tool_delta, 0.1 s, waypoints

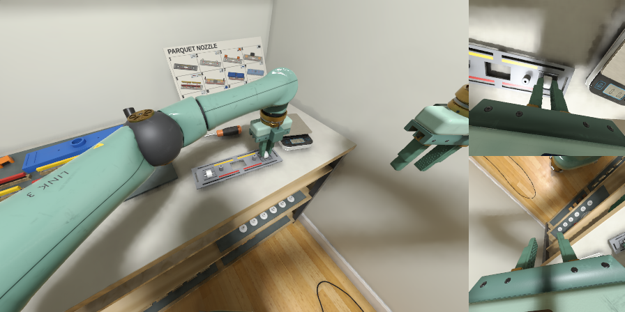R 371 250 213, 1 100 -1, -100 1 4, 40. L 103 366 368, 0 100 0, 93 0 37, 15. Base. Head 2 47. Camera 404, 0 73 69, 100 0 0

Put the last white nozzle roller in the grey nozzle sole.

R501500500499499500500 L500500506499499500493 E497500
